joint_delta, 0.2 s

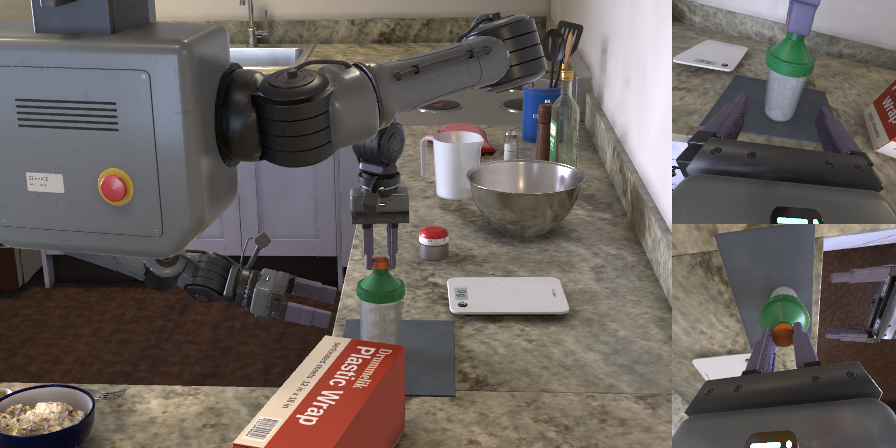R joints 102 47 -117 111 -70 1 138, 442 -256 178, 0 0 -100, -26 97 0, 28. L joints 43 22 -90 85 -2 10 -136, 425 -163 92, 17 -96 -24, -98 -17 0, 94. Torso joints 594. Camera -1264 -662 861, 91 26 -33, 26 -96 -3

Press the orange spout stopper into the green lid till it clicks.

R500500500500500500500512
